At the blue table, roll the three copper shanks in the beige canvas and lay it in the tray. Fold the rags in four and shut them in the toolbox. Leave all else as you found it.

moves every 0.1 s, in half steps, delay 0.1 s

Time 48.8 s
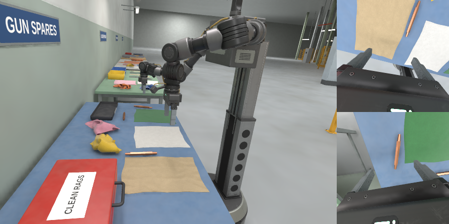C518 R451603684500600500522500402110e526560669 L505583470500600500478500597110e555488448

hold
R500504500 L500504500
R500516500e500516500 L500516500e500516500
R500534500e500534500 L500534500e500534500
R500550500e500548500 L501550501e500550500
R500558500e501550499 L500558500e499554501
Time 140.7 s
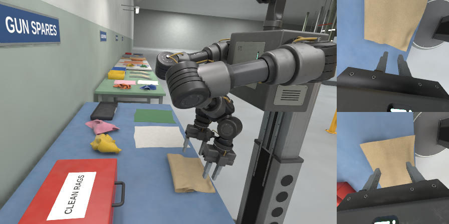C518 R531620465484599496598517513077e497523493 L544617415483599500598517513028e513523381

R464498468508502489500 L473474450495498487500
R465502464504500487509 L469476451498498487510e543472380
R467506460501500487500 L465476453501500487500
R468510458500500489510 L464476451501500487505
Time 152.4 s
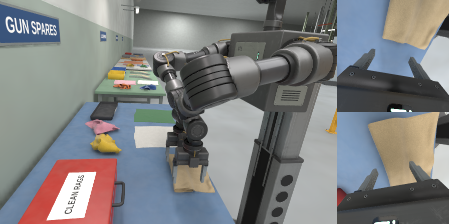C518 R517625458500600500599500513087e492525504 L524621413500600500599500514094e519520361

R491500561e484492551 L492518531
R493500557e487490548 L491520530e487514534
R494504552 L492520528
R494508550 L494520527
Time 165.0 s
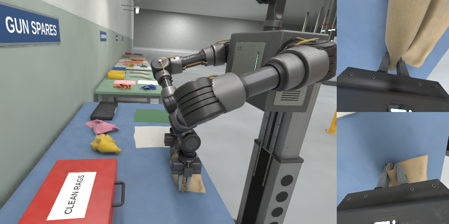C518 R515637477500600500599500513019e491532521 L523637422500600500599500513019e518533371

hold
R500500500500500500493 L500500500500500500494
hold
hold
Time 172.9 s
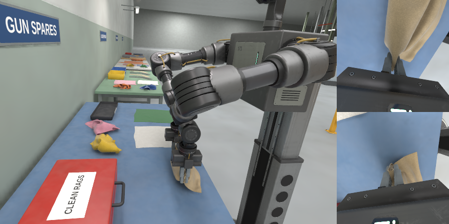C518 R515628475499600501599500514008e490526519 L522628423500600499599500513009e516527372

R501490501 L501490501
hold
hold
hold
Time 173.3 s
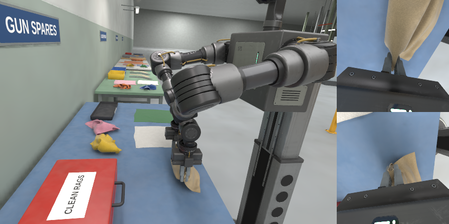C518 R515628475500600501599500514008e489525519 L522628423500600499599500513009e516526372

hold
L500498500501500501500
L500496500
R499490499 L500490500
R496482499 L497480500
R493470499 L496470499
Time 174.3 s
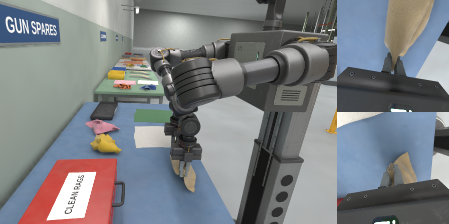C518 R514620475500600501599500514008e488519520 L521620423500600500599500513009e515519371

R491460497e494462503 L493458499
R493460499e496462502 L493458499
R492460500 L493460499
R492460500 L492460500e497460500
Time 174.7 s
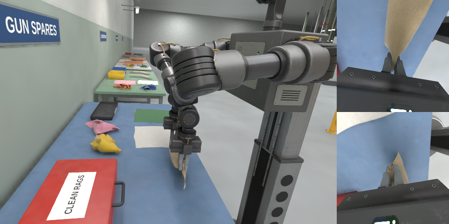C518 R512612475500600501599500514008e487511520 L519612423500600500599500513009e515513370

R493460499 L493460499
R496466499 L494466500
R497476500 L497476500
hold
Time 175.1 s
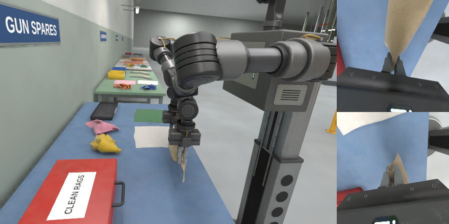C518 R510606475499600501599500514008e487506521 L518605423500600500599500513009e514507370

R499494501 L500494500
hold
hold
L500498500
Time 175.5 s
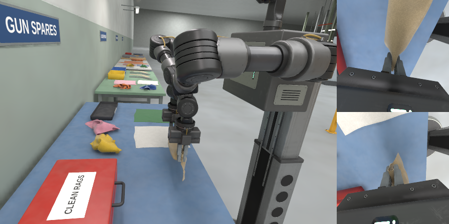C518 R510605475500600501599500514008e487506522 L518605423500600500599500513009e514506370

hold
hold
hold
hold
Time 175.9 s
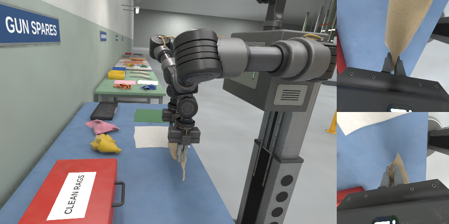C518 R510605475500600501599500514008e487506522 L517605423500600500599500513009e514507370

B500500499
hold
B500500498
B500500497
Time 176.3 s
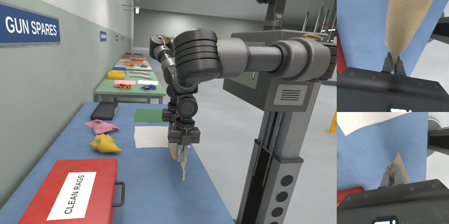C518 R510605475500600501599500513008e487506522 L517605423500600500599500513009e514507370

B500500496
B500500495
B500500495
B500500494
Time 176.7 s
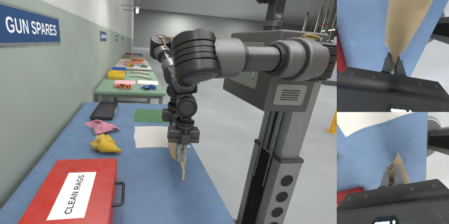C518 R510605476500600501599500512008e488506523 L517605424500600500599500511009e513507371

B500500494
B500500494
B500500494
B500500493
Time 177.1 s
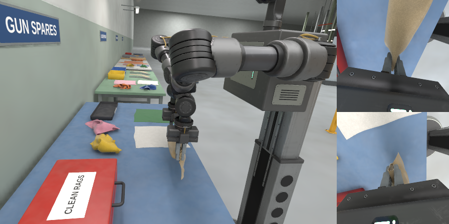C518 R510605478500600501599500510008e489506525 L516605426500600500600500510009e511507373

B500500492
B500500492
B500500491
B500500491
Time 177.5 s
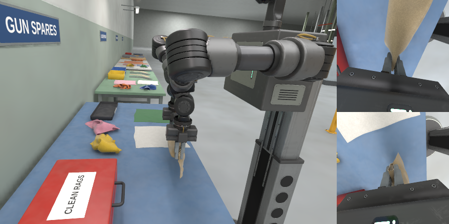C518 R511605480500600501600500508008e490506528 L515605428500600500600500508009e509507375

B500500491
B500500491
B500500491
B500500491
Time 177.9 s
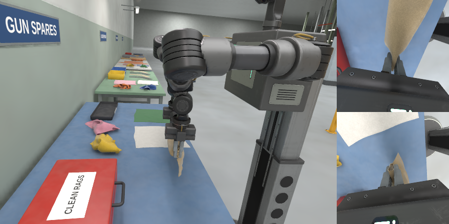C518 R511605483500600501600500505008e492506531 L514605430500600500600500505009e506507378

B500500491
B500500490
B500500491
B500500491
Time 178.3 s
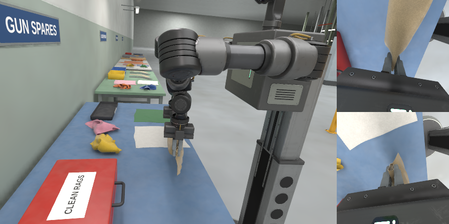C518 R511605486500600501600500503008e493506535 L513605433500600500600500502009e504507381

B500500491
B500500490
B500500491
B500500492
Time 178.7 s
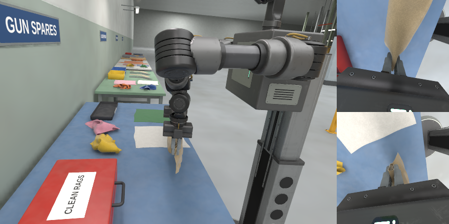C518 R512605488500600501600500500008e495506538 L512605436500600500600500499009e502507384

B500500492
B500500492
B500500492
B500500493
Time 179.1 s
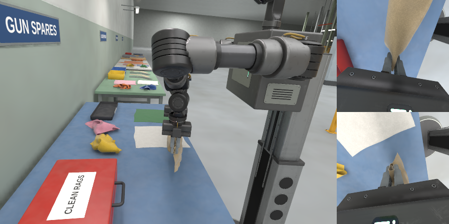C518 R512605490500600501600500498008e496506540 L511605438500600500600500497009e500507386

B500500493
B500500494
B500500495
B500500495
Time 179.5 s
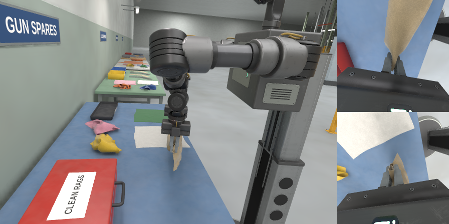C518 R513605492500600501600500496008e498506542 L510605440500600500600500495009e498507388

B500500495
B500500496
B500500497
B500500498
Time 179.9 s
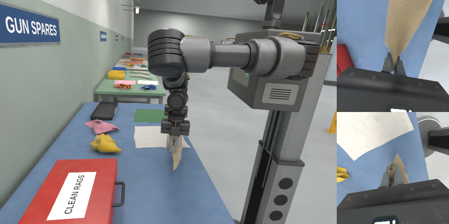C518 R513605493500600501600500495008e499506543 L510605441500600500600500494009e497507389

B500500498
hold
hold
hold
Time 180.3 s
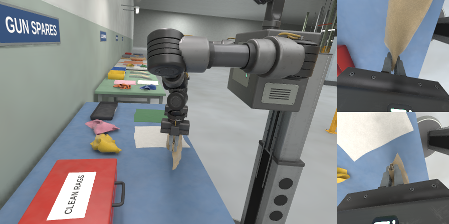C518 R513605494500600501600500494008e499506544 L510605441500600500600500494009e497507390

B500500499
hold
B500500498
B500500497
B500500496
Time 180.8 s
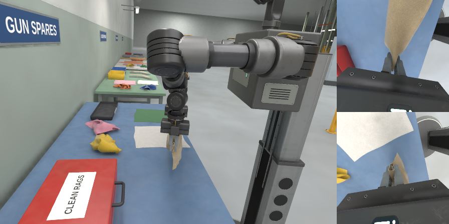C518 R513605494500600501600500494008e499506544 L510605442500600500600500493009e496507390

B500500496
B500500495
B500500495
B500500494
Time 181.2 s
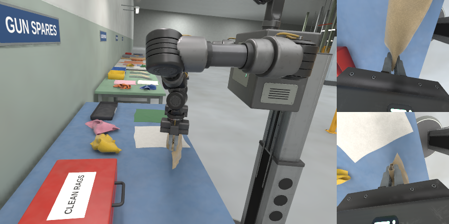C518 R513605495500600501600500493008e500506546 L509605443500600500600500492009e495507392

B500500494
B500500493
B500500493
B500500492
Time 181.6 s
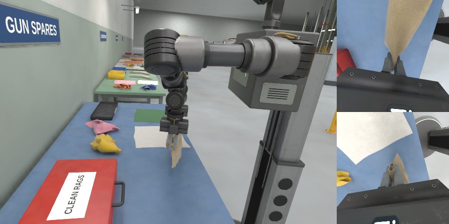C518 R514605497500600501600500491008e502506548 L509605445500600500600500490009e494507394

B500500492
B500500492
B500500492
B500500491
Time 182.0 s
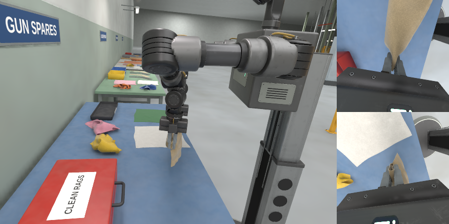C518 R514605499500600501599500489008e504506550 L509605447500600500599500488009e492507397

B500500490
B500500491
B500500491
B500500491
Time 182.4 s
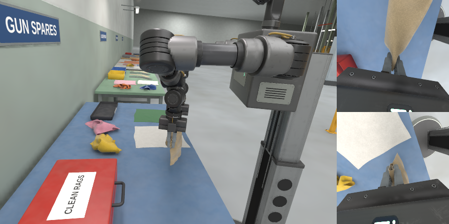C518 R515605502500600501599500486008e506506553 L508605450500600500599500485009e490507400

B500500490
B500500490
B500500491
B500500491
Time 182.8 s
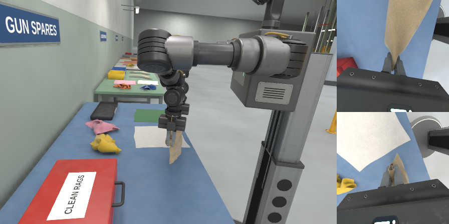C518 R516605505500600501599500483008e508506556 L507605453500600500598500482009e488507403

B500500491
B500500491
B500500492
B500500492
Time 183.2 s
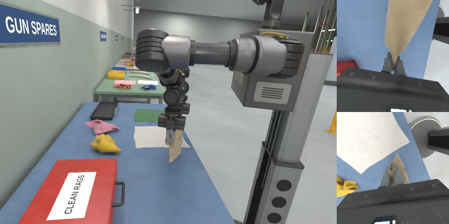C518 R517605507500600501598500481008e510506559 L507605455500600500598500480009e487507406

B500500492
B500500492
B500500493
B500500494
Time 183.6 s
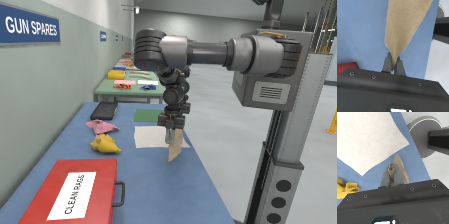C518 R518605509500600501598500479008e512506561 L507605457500600500598500478009e485507409

B500500494
B500500494
B500500495
B500500496
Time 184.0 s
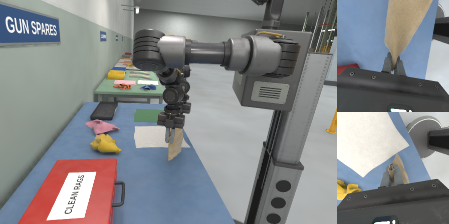C518 R519605510500600501597500477008e514506562 L506605459500600500597500476009e484507411

B500500496
B500500497
B500500498
B500500498
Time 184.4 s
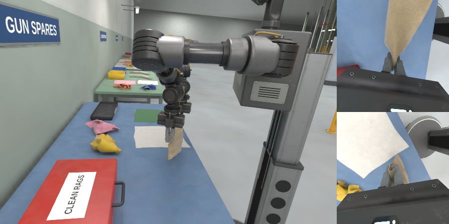C518 R519605511500600501597500476008e515506563 L506605460500600500597500475009e484507412

hold
hold
hold
B500500499
hold
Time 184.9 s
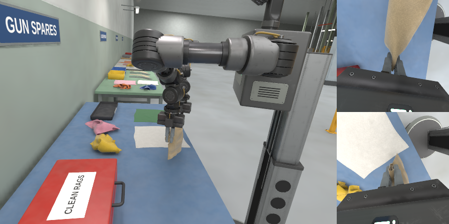C518 R519605512500600501597500476008e515506564 L506605460500600500597500475009e484507413

B500500498
B500500497
B500500496
B500500496
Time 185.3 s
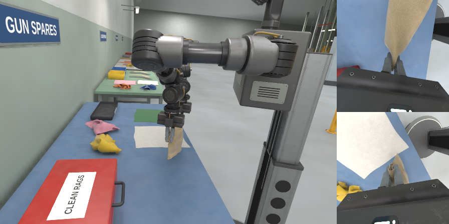C518 R519605512500600501597500475008e516506564 L506605461500600500597500474009e483507414

B500500495
B500500495
B500500494
B500500494
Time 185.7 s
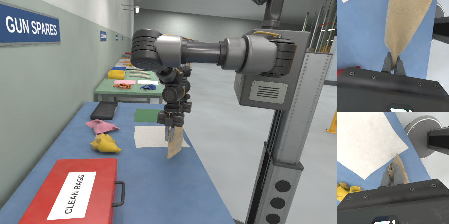C518 R520605513500600501596500474008e517506566 L506605463500600500596500473009e482507415

B500500493
B500500493
B500500492
B500500492
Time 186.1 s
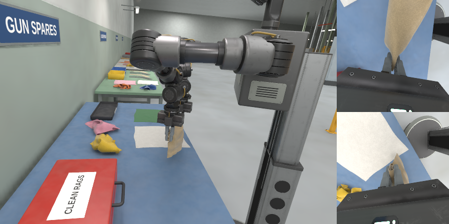C518 R521605515500600501596500471008e519506568 L506605465500600500596500471009e481507418

B500500491
B500500491
B500500491
B500500491
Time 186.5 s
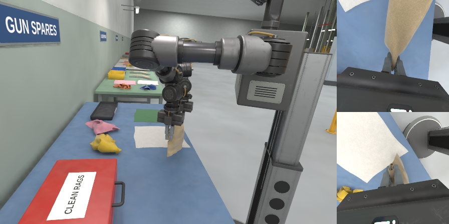C518 R522605518500600501595500469008e521506570 L506605468500600500595500468009e480507421

B500500491
B500500491
B500500491
B500500491
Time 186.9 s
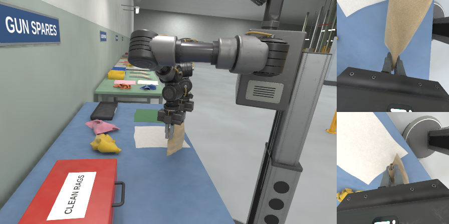C518 R523605520500600501594500467008e524506572 L506605470500600500594500466009e479507425

B500500490
B500500490
B500500491
B500500492
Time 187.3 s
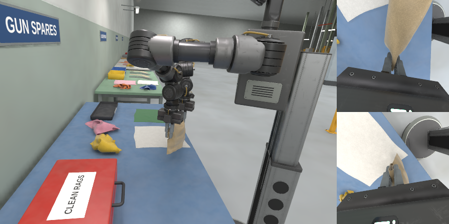C518 R525605522500600501593500464008e527506574 L506605473500600500593500464009e478507428

B500500491
B500500491
B500500492
B500500492
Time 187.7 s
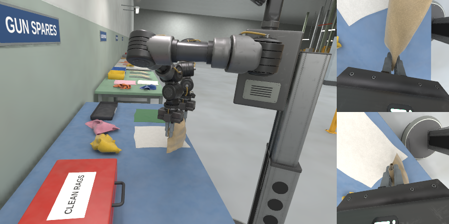C518 R526605524500600501592500462008e529506576 L506605475500600500592500461009e477507432

B500500492
B500500493
B500500494
B500500494
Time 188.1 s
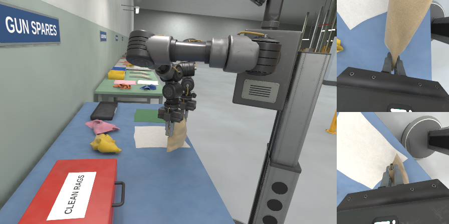C518 R527605526500600501592500460008e532506578 L506605478500600500591500459009e476507434

B500500495
B500500495
B500500496
B500500496
